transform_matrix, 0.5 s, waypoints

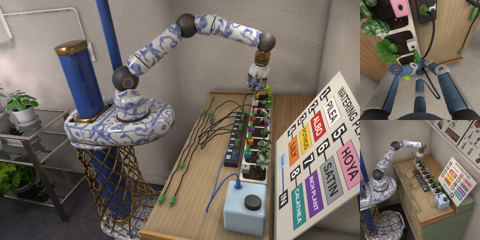R 579 256 146, -15 33 -93, -71 62 33, 0, tips 0 -3 144, 7 3 148, -7 3 149. Base. Camera 622 -910 661, -31 81 -50, 95 29 -11
matrix: -0.686 -0.711 -0.152 0.579 -0.714 0.620 0.326 0.256 -0.138 0.332 -0.933 0.146; gripper: 0.000; thumb: 0.000 -0.003 0.144; index: 0.007 0.003 0.148; middle: -0.007 0.003 0.149
base: 0.000 0.000 0.000

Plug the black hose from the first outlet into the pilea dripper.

matrix: -0.687 -0.711 -0.151 0.581 -0.714 0.620 0.326 0.254 -0.138 0.332 -0.933 0.136; thumb: 0.000 0.001 0.142; index: -0.009 -0.006 0.138; middle: 0.010 -0.006 0.138
